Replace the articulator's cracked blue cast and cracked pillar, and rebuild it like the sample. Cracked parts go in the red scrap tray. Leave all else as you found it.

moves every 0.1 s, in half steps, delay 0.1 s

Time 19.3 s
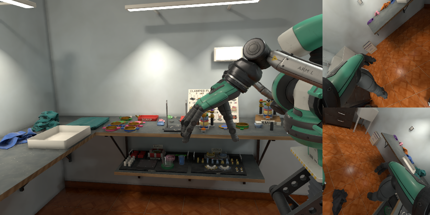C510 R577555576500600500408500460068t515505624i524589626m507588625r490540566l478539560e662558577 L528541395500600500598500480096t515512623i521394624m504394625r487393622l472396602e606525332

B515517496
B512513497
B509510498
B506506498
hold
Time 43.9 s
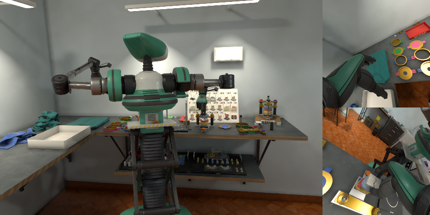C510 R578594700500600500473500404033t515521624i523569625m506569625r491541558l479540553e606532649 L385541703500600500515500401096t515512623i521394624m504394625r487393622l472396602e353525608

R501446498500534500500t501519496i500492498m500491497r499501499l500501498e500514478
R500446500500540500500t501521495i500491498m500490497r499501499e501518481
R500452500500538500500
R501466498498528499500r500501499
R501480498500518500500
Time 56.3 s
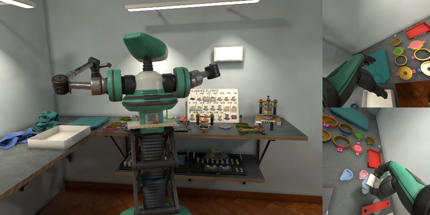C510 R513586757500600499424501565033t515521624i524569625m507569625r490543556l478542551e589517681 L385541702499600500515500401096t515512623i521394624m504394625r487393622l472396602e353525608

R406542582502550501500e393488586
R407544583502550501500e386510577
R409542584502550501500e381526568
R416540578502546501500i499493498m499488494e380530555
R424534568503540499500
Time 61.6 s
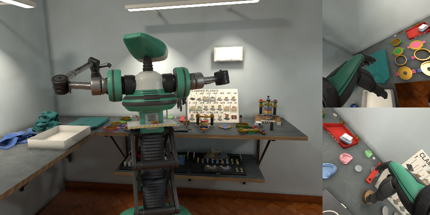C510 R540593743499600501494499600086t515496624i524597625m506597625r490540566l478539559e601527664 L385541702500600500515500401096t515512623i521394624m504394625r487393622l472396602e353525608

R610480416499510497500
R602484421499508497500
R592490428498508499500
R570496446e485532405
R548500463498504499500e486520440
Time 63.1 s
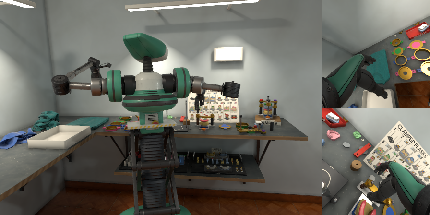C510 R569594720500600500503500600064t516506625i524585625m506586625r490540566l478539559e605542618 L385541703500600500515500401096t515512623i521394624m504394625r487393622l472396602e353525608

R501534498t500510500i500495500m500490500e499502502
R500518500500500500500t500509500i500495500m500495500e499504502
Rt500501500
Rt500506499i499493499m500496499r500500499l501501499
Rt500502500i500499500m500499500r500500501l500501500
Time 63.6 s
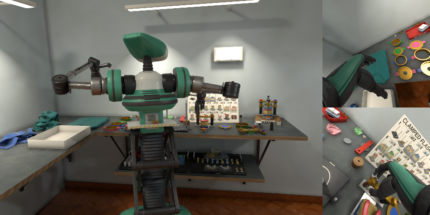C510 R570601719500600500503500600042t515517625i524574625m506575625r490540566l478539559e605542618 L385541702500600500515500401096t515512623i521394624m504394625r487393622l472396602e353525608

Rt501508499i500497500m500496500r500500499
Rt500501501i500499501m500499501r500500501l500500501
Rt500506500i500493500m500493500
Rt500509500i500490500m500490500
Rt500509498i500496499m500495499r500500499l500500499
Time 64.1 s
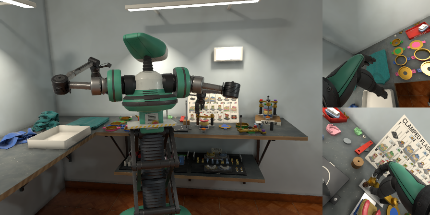C510 R570600720500600500503500600030t515524625i524568625m506569625r490540566l479539560e605543618 L385541702500600500515500401096t515512623i521394624m504394625r487393622l472396602e353525608

Rt500501500i501500500m500499500r499500500l501500500
Rt500499500i500501500r499500500
Rt501512497i499491498m500492498r500500499l500500499
Rt503528490i497484495m499485494r500500497l500500497
Rt504535484i497479493m499481492
Rr500500497l501501497
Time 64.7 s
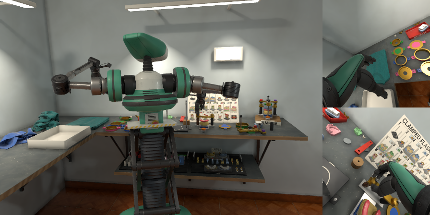C510 R570601720500600500503500600017t515532623i524565625m506563625r490540565l479539558e605543618 L385541702500600500515500401096t515512623i521394624m504394625r487393622l472396602e353525608

Rt505534484i497480493r500500497
R500500500500496500500m499483492l501501498
R500502500500492500500t504533484r500500497l500500498
R500502500500482500500t504531486i498482493m499485493l500500498
R501502498500474500500t504528488i498483494m500487494r500501497l500500498
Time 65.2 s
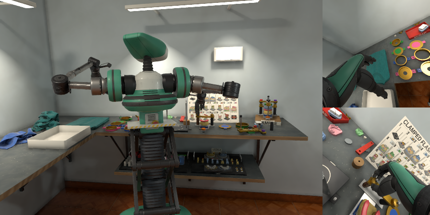C510 R570601720500600500499500600016t515532623i523564625m505562625r490540560l479540554e605542618 L385541702500600500515500401096t515512623i521394624m504394625r487393622l472396602e353525608

R501502498498466499500t503526489i498484494l500501498
R500502500498462499500t502524490i497486495m501488495r500501498l500501498
R500500500499458502500t500523491m501489495r500501498e501494507
R498500499499454502500t500523491l500501499
R498500499500452500500r500501499
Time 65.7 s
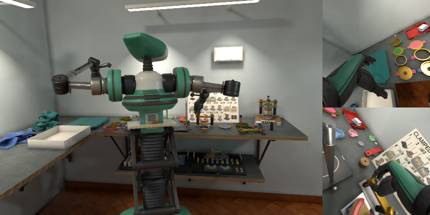C510 R570601720500600500468500595015t517533623i524564625m505562625r490541557l478541552e605540618 L385541702500600500515500401096t515512623i521394624m504394625r487393622l472396602e353525608

R498500499500456500500r500502499
R498500499500472500500
R498500499500488500500
hold
Rt500524490m500488494
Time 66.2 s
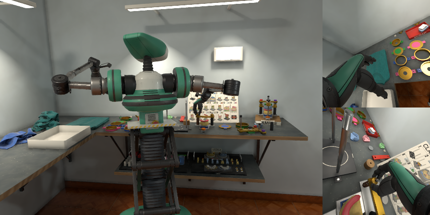C510 R570601720500600500445500584016t516532623i524564625m505563625r490543556l478542551e606539621 L385541703500600500515500401096t515512623i521394624m504394625r487393622l472396602e353525608

hold
R498500499500488500500t500523491i497486496m500488495e500508506
R501500498500466500500t500521492i498487496m501489495
R503498499498436499500t500520493i498488496m501489496
R503500499498406499500t500519493m501490496
R503500499500388500500i497488496
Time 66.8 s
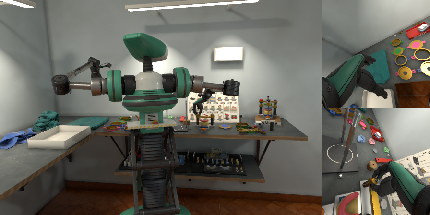C510 R570601720500600500428500569016t515533623i525564625m506563625r490543556l478542551e607540624 L385541702500600500515500401096t515512623i521394624m504394625r487393622l472396602e353525608

R502500501500380500500t501518494
R501498503500380500500
R501498503500380500500
R499500502500382500500t502518494i498489497
R498500504500382500500
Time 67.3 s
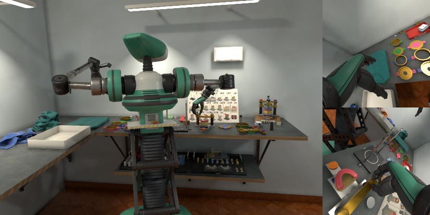C510 R571600720500600500403500476016t514532624i524563625m506564625r490543556l478542551e606532651 L385541703500600500515500401096t515512623i521394624m504394625r487393622l472396602e353525608

R497500501501380498500e464474593
R497500501501380498500
R498500499501392498500
R497500497500410500500
R497500497500438500500
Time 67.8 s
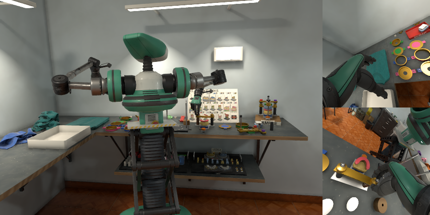C510 R570600721500600500469500405016t515532624i525563625m506563625r490543556l478542551e597526671 L385541703500600500515500401096t515512623i521394624m504394625r487393622l472396602e353525608

R499500497500470500500
Rm500492496
hold
hold
Rt500510497i498495498m500496498
R499500497500508500500t500499500i500499500m500500501e501494498
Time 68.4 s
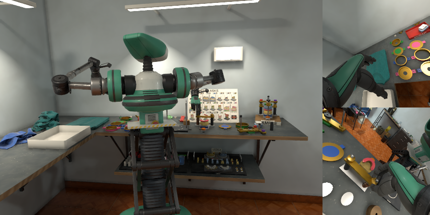C510 R570600720500600499497499400016t516531624i525563625m506562625r490543556l478542551e596526674 L385541703500600500515500401096t515512623i521394624m504394625r487393622l472396602e353525608

R500498500500532500500i500501500m500501500e504494491
R500496500502560501500t500499500i500502500m500502500 Le499500502
R504492502502590501500t500499500i500502500m500502500
R504490500500610500500t500498500i500503500m500503500
R504484500500622500500t500494500i500506500m500506500r500498504l501498502
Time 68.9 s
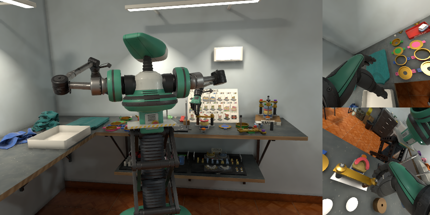C510 R570599721500600500453500412022t515528624i525565626m506565625r490543556l478542551e598527670 L385542702500600500515500401096t515512623i521394624m504394625r487393622l472396602e353525608

R503486497500624500500t500495500i499505500m500506500r500499504l500499503
R504490495502624501500r500498507l501498505
R502494494502624501500m500502500l500499504e523532380
R502496496502624501500r500500504
R499498497501624503500r500500502l500500502e504540380
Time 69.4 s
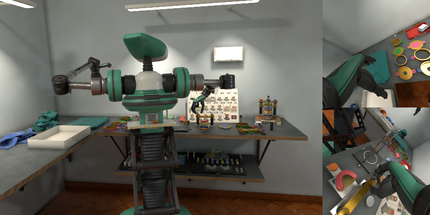C510 R571597720501600499400501499033t515523624i524571626m506571625r490541563l478540556e607533647 L385541702500600500515500401096t515512623i521394624m504394625r487393622l472396602e353525608

R498500495502622501500r500500502
R497500497502620501500l500500502e489520400
R497500497502610501500r500500502
R496502500502598501500e490500446
R496506500502592501500l501500501
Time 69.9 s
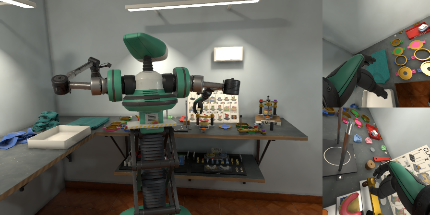C510 R571598719500600499446501584033t515523624i524571626m506571625r490541566l478540559e606538621 L385541702500600500515500401096t515512623i521394624m504394625r487393622l472396602e353525608

R495512502502590501500r500499500e497506490 Le499500502
R496514505502578501500e500510506
R498510506503546499500
R501504503501518498500
hold
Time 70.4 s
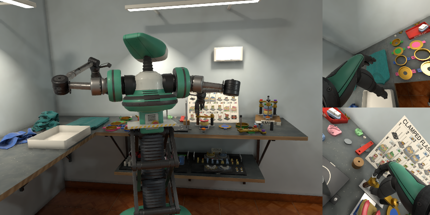C510 R570600720500600500502500600033t515523624i524571626m506571625r490540566l479540559e606539619 L385541702500600500515500401096t515512623i521394624m504394625r487393622l472396602e353525608

hold
R499500497t500501500i500498500m500499500
Rt500504500i500494500m500495500
hold
Rt500504500i500494500m500495500
Rt500504500i500499499m500495500
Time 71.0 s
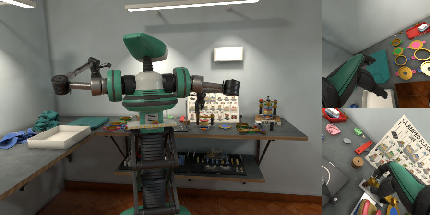C510 R570600719500600500503500600026t515526624i524567626m506567625r490540566l479540559e606539619 L385541702500600500515500401096t515512623i521394624m504394625r487393622l472396602e353525608

R498500499499496502500m500495500
R499500497499478502500t500504500m501500500
R500502496500456500500t500501500i499498500m500499499
R502502494500434500500t500508498i499494499m500495498r500501498l500500499e504468502 Le501500498
R502500496500422500500t501515495i498490498m499490496r500500497l500500497e507460516 Le500500500
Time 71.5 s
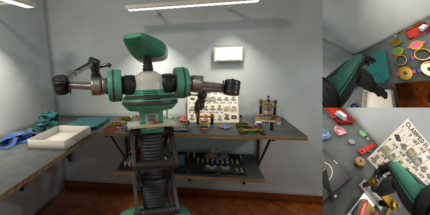C510 R570600719500600500489500599021t515530624i524567625m506566626r490540566l479540559e606538618 L385541703500600500515500401096t515512623i521394624m504394625r487393622l472396602e353525608

R501500498500414500500t502518494i498488497m500488496
R500500500500410500500r500500497
R500498500499406502500r500500497l501500498
R500498500499398502500t501516494l501501498
R500498500500392500500r500500497l501501498
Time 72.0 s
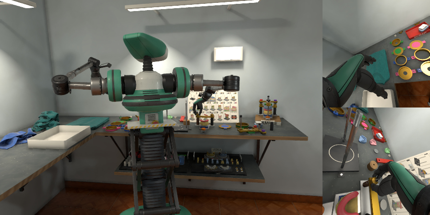C510 R571601720500600500425501566017t516533624i524565625m506564625r491540562l479540556e607533626 L385541703500600500515500401096t515512623i521394624m504394625r487393622l472396602e353525608

R500498500500388500500l500500498
R500498500500388500500t501513496i499492498m500491497r500500497l500500498
R500498500500388500500t501510497i499493498m500493497l500500498
R497498501500388500500i499494498r499501498l500501498
R497500501500388500500e472488594
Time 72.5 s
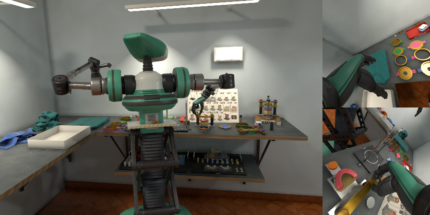C510 R571600720500600500403500477017t515532624i524564625m506564625r491540558l479540553e606532651 L385541703500600500515500401096t515512623i521394624m504394625r487393622l472396602e353525608

R497498501501390498500l500501499
R498498499501390498500t501514495i499494498r500501499l500501499
R496500498501392498500t501516495i499492498m500493497e471488560
R499498497500406500500t501518494i499491498m500492497r500502499
R500498496500426500500
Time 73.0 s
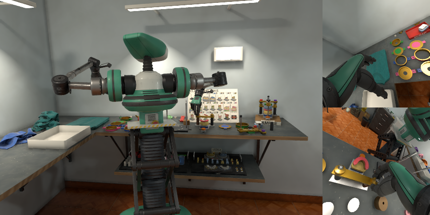C510 R570601721500600500463500407017t516531624i524564625m506563625r490541556l478542551e598529670 L385541703500600500515500401096t515512623i521394624m504394625r487393622l472396602e353525608

R500500496500458500500t500518494
Rt500516494i498493497m500493497
Rt500518493i498492497m500493497
hold
Rt500519494
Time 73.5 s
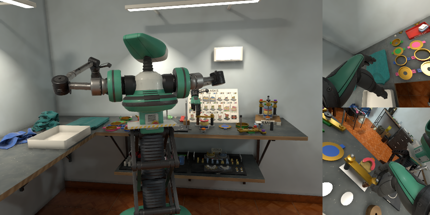C510 R570600720499600500498500400017t516531623i524563625m506562625r490543556l478542551e596528673 L385541703500600500515500401096t515512623i521394624m504394625r487393622l472396602e353526608

R499498497t500510498i499496499m500496499
Rt500500501i500499500m500499500
R499498497500518500500t500499500i500501500m500501500
R500496500500546500500t500499500i500502500m500502500
R502494501500576500500t500499499i500503500m500503500e514500476
R504488502500602500500t500498499i500503500m500504500
R504486500500618500500t500495500i500504500m500506500r500500503l500498502
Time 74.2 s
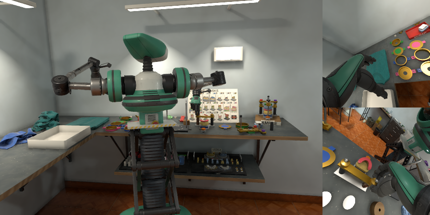C510 R570600720500600500470500405022t516528624i524566625m506564625r490543556l478542551e598529671 L385541703500600500515500401096t515512623i521394624m504394625r487393622l472396602e353526608

R505488498500624500500i500504500r500499504l500499503
R503490497500624500500r500498507l501498506
R502492496502624501500t499498500m501502500l500500504
R500494494502624501500r500500504l500499502
R500496494502624501500r500500502l500500502e510524376
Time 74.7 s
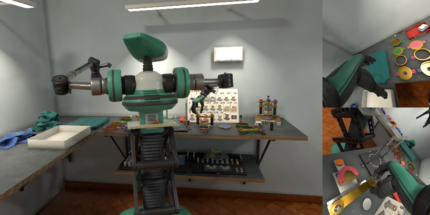C510 R571597720501600499402501478032t516523624i524570625m506570625r490541562l479540556e606532650 L385541702500600500515500401096t515512623i521394624m504394625r487393622l472396602e353525608

R500498496502622501500r500500502
R497502497501618503500e497514397
R496500498502610501500r500500502l500500501
R496502498502600501500r500499501e491496438
R496504498502590501500
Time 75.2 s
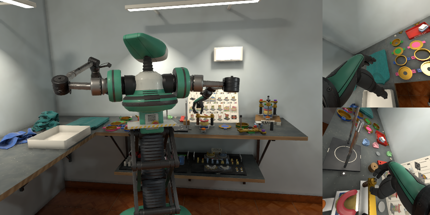C510 R571597719500600499431501572033t515523624i524571625m507571625r490541565l478540558e607535624 L385541702500600500515500401096t515512623i521394624m504394625r487393622l472396602e353526608

R497506501502586501500l501499501
R497514503500586500500e500504500
R498514506502572501500
R498508506503540499500
R499502502
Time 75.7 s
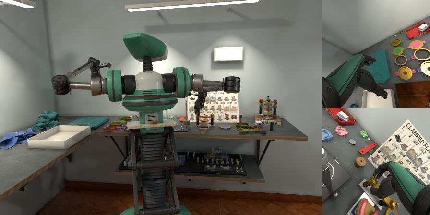C510 R570600719499600500497500600033t515523624i524571625m507571625r490540566l479539559e606535619 L385541702500600500515500401096t515512623i521394624m504394625r487393622l472396602e353525608

hold
hold
R501500498t500504500i500496500m500496500
Rt500509500m500490500
Ri500496500m500496500
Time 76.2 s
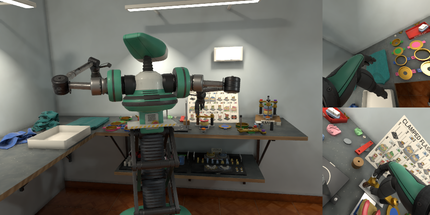C510 R570600719500600500502500600030t515524624i524569625m507569625r490540566l479539559e606535620 L385541702500600500515500401096t515512623i521394624m504394625r487393622l472396602e353525608

R500500500500502500500t500503500i500496500
Rt500503500i500496500m500501499
R499500497500496500500t500498500i499500500m500499500
R499500497500476500500t501506499i499498499m499496499r500501499l500500499
R502502496500456500500t501510497i499495498m499493498r500500497l500500497
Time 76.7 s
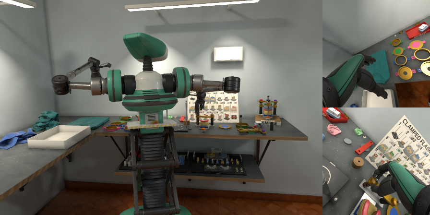C510 R570600719500600500501500600022t515530624i524566625m507567625r490540566l479539559e606535620 L385541703500600500515500401096t515512623i521394624m504394625r487393622l472396602e353525608

R503502497497438501500t501509498i500495499m500494498l501500497
R503500499499426502500t500509497i499495499m500494498r500500497
R503500499500416500500t500511496i499493498m500492497r500500497l501501497
R502498501502412501500t500513496i499492498m500491497r500500497
R502498501502408501500t500514495i499491497m500490496r500500497
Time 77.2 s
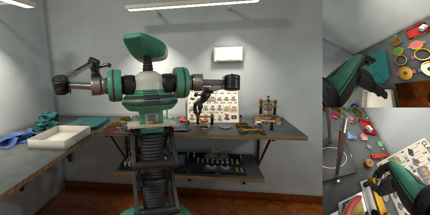C510 R570601719500600500444501583017t516533623i524565625m506566625r490540562l479539555e607532621 L385541703500600500515500401096t515512623i521394624m504394625r487393622l472396602e353525608

R501498503500400500500t500515494i499491497m500490496r500500497l500500498
R501498503500392500500l500500498
R501498503500388500500t500515495r500501497
R501498503502388501500
R498498504502388501500l500501499
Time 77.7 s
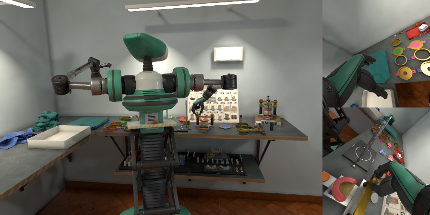C510 R571601720500600500400500508017t516533623i524564625m506566625r491540558l479540552e608532640 L385541703500600500515500401096t515512623i521394624m504394625r487393622l472396602e353525608

R498498504500388500500
R497498503501388498500t500516494m500491497r499501499
R497498503501388498500e469490585
R496498500501390498500t499517494i498493498r499502499l500501499
R496498500501392498500e470486561
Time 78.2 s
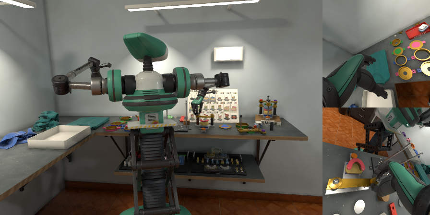C510 R571600720499600500437500422017t516533623i524564624m506565625r490541556l479541551e602531663 L385541703499600500515500401096t515512623i521394624m504394625r487393622l472396602e353525608

R496498498501404498500
R497498497501422498500
R497498497501454498500
R500498496501480498500
hold
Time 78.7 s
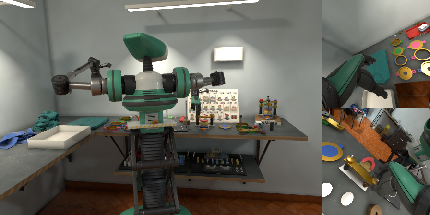C510 R570600721499600500496500400017t516532623i523564625m506565625r490543556l478542551e597529673 L385541703500600500515500401096t515512623i521394624m504394625r487393622l472396602e353525608

hold
R499500497
R501498498500500500500
R501498498
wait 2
R499498497501502498500t499511497i500496499m500494498
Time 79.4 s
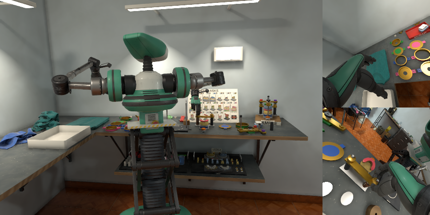C510 R570600720499600499498499400017t516532623i523563624m506565625r490543556l478542551e596529673 L385541703500600500515500401096t515512623i521394624m504394625r487393622l472396602e353525608

R502498496501508498500t500503500i500499500m500499500
R501496498501532498500t500499500i500501500m500501500
R503494499500560500500t500499500i500502500m500502500
R502492501500590500500t501499499i500503500m500502499
R504488500500610500500t500498500i500503500m500502500
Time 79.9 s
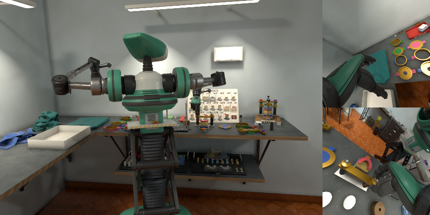C510 R570600720500600500470500405021t515530624i524565625m506567625r490543556l478542551e598530671 L385541703500600500515500401096t515512623i521394624m504394625r487393622l472396602e353525608

R503486497500620500500t500497500i499504500m500504500
R504488495500622500500t500497500m500503500
R502492496502624501500t500497500i500501500r500499502l500499501
R502494496502624501500t500497500i501501500r501497503l501497503
R500496496501624503500t500497500r500498506l501498505e516514381 Le498500499
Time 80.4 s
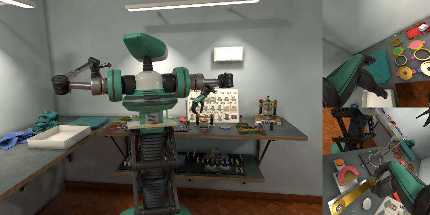C510 R571597720501600500402501479029t515526624i523569625m506571625r490542557l478541551e605531652 L385541702500600500515500401096t515512623i521394624m504394625r487393622l472396602e353525608

R500498496501622503500t500497501i500501501r500499504
R497500497502618501500i500501501r500500503l500500502
R498502495500614500500r500500502l500500503e493500406
R497502497502604501500r500500502
R496502498502592501500r500500502l500500503
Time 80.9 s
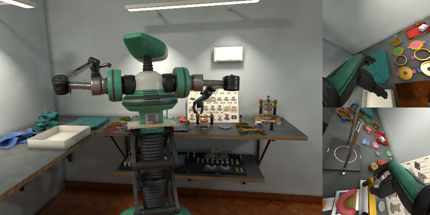C510 R571597719500600499431501573033t515523625i524571626m506571625r490540562l478539557e607533626 L385541702500600500515500401096t515512623i521394624m504394625r487393622l472396602e353525608

R496506500501584498500r500500502e495486474
R497510503501582498500r500500502
R496516505500580500500r500500502l501500501e501510507
R498512504502560501500
R498504504502530501500
